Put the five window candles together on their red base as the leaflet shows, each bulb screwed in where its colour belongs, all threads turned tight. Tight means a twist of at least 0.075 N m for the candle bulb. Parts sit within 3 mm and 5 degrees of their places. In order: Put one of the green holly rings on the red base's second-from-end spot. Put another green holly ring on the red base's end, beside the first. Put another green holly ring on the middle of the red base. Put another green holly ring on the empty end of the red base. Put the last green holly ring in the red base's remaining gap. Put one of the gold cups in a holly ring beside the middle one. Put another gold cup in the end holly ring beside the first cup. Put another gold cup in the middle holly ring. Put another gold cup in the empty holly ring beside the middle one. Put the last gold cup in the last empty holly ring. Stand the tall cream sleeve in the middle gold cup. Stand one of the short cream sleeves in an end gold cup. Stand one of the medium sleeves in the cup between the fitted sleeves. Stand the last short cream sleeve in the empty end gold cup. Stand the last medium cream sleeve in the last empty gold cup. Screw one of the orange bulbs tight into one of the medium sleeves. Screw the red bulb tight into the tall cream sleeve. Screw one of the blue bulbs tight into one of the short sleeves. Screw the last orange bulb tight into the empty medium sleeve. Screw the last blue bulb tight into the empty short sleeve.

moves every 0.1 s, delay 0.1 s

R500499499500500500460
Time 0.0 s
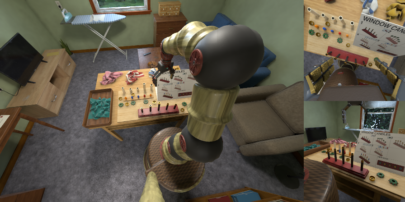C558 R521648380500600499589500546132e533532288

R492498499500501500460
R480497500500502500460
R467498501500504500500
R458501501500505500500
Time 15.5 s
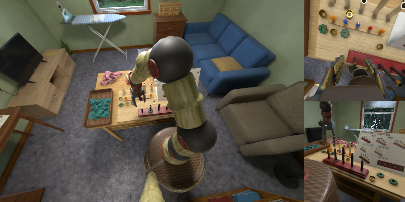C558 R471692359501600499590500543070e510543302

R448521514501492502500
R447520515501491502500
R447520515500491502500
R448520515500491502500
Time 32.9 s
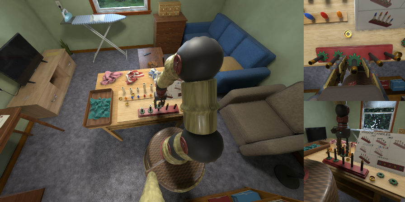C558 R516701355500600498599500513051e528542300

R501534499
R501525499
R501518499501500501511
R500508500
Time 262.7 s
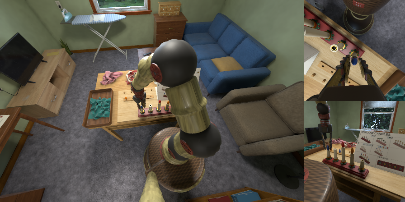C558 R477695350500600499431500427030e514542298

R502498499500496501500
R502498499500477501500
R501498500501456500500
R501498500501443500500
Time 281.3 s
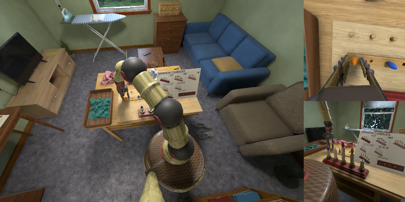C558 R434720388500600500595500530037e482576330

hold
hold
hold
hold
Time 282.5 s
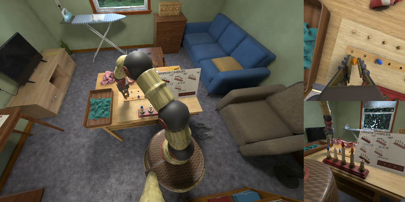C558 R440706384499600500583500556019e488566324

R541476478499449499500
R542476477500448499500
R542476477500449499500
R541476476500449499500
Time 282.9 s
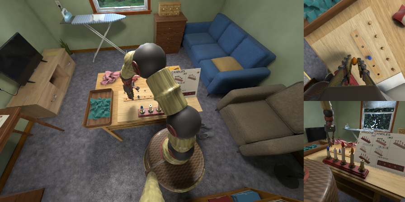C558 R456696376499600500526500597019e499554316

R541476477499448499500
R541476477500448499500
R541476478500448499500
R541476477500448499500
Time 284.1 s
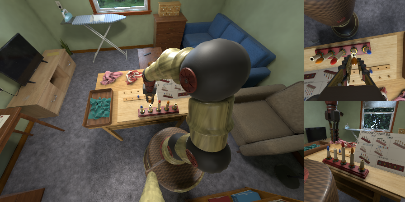C558 R496675353499600499400499493019e528534283

hold
hold
hold
hold
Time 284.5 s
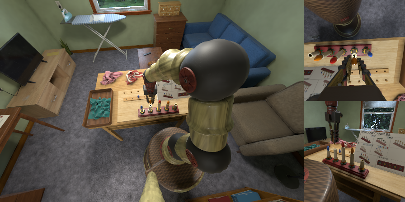C558 R496676353500600499401500486019e528535283

R501499500
hold
hold
hold
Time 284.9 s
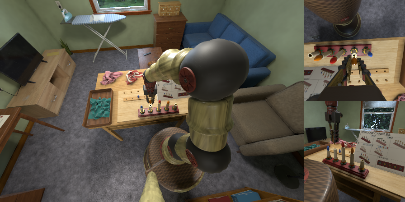C558 R496676353500600499401499486019e528535283

R502506499
R501513500
R501518500
R501516500
R501513499
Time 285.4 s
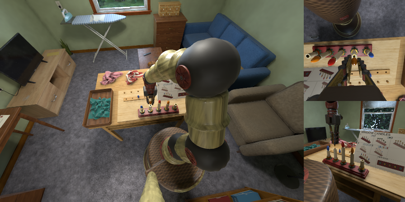C558 R496680353500600499401500487019e526536287

R501508499
R501506499
R501505499
R501503499
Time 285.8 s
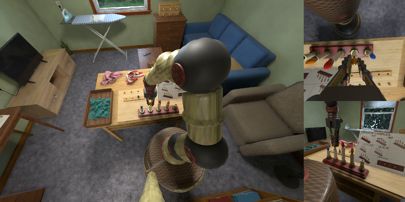C558 R496685353500600499401499487019e525537290

hold
hold
R501501500500522500500
R501501500500545500500
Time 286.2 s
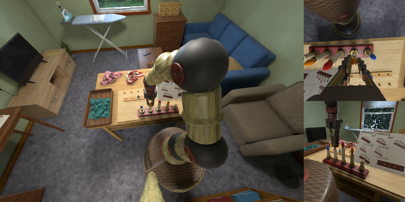C558 R496686353499600499401499488019e525538290

R501501500500558500500
R501501500500559500500
R501501500499560500500
R501500500499560500500
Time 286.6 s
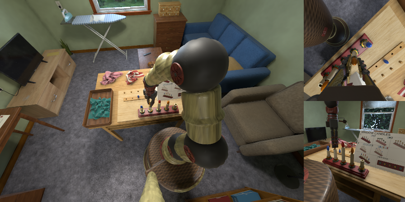C558 R496686353500600500422500562019e525538291

R501500500500560500500
R501500500500559500500
R501500500500559500500
R500500500499560500500
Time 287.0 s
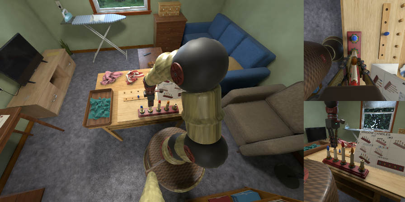C558 R497686353500600500493500600019e525538291

R500500500500560500500
R500500500500559501500
R500500500500559501500
R500500501500560501500
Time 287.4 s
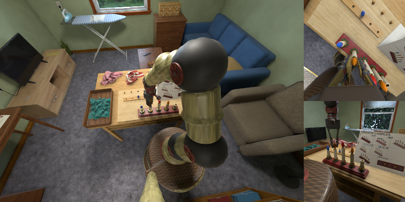C558 R496686353500600500568500573019e524538291

R500500501500560501500
R501500501500559501500
R501500501500559501500
R501500501501560501500
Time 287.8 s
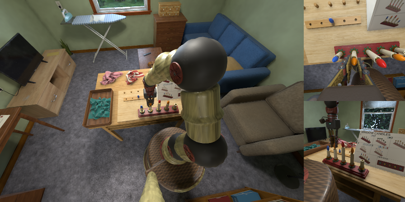C558 R496686353501600499600499499019e524538291

R501500500501560501500
R501500500501560501500
R501500501500560501500
R501500501500559500500
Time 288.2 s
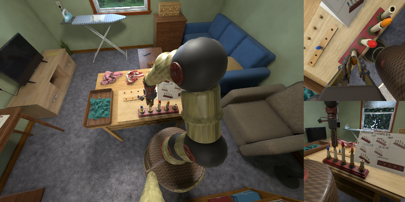C558 R496686353500600499567499425019e524538291

R501500501501559500500
R501500501501559500500
R501500501501560500500
R502500501501560500500
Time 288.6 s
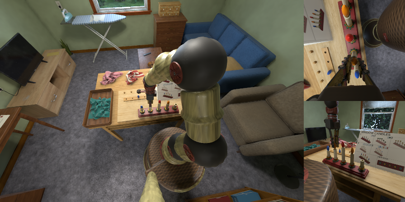C558 R496686353500600499491499400019e524538292

R502500500501560500500
R502500500500556500510
R502500500500536500500
R502500500501515500500
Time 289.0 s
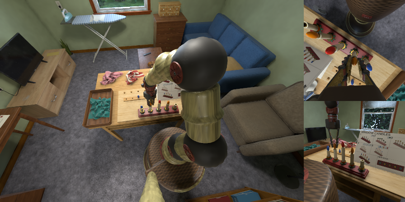C558 R496686353500600499423499436019e524538291

hold
hold
hold
R501498500500496500500
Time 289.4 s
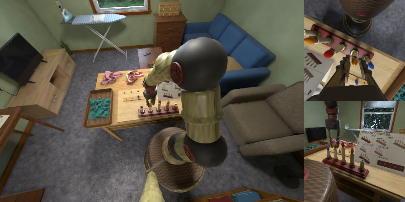C558 R497687353500600500419499441030e524538291

R501498499500477500500
R501498499500456500500
R501498499500443500500
R501498500500441500500
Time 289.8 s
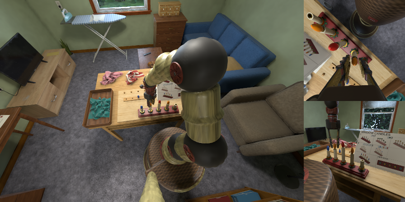C558 R497687353500600499449499414030e524538291

R501498500500441500500
R501499500500441500500
R501499499500441500500
R501499499500441500500
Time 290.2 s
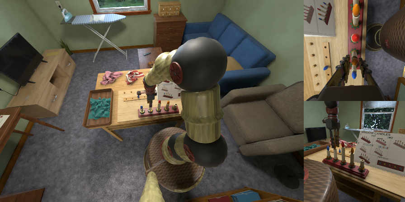C558 R496687353500600499530499405030e524538291

R501498499500440501500
R501498500500440501500
R502498500500441500500
R501499500500441500500
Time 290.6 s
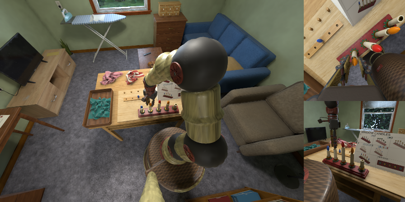C558 R496687353500600499591500458030e524538291

R501499499500441500500
R501499499500441500500
R501498499501441500500
R501498499500441500500
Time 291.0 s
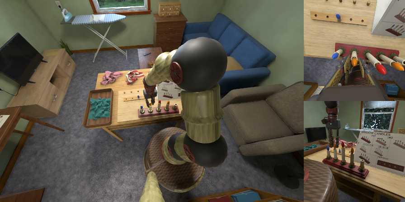C558 R496687353500600499592500539030e524538291

R501498499500441500500
R501499500500440500500
R501499500500440501500
R502499500500441501500
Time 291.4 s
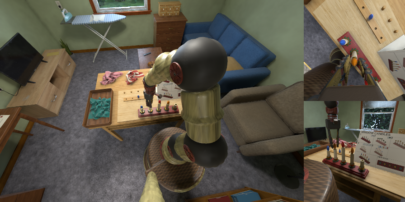C558 R496687353500600499533501595030e524538291

R502498499500441500500
R501498499501441500500
R500498499501441500500
R501499499500444500500
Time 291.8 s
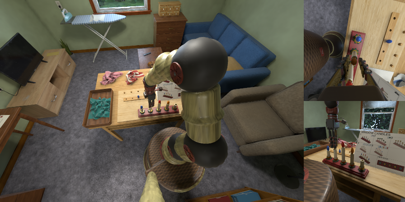C558 R496686353500600499452500588030e524538291

R501499500500464500500
R501499500500485500500
hold
R502498499500500500485
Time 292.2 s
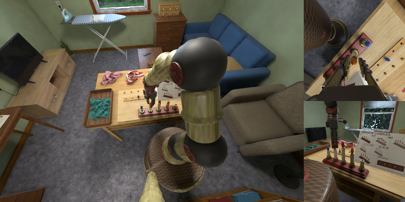C558 R496687353500600499420501560030e524538291

hold
hold
hold
hold
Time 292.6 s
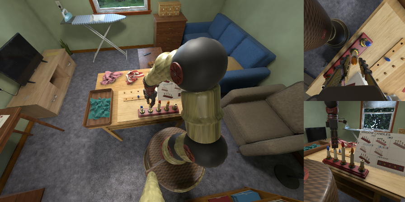C558 R497686353500600499420501560028e524538291

hold
hold
hold
R501499499500504500493
R501499499500523500500
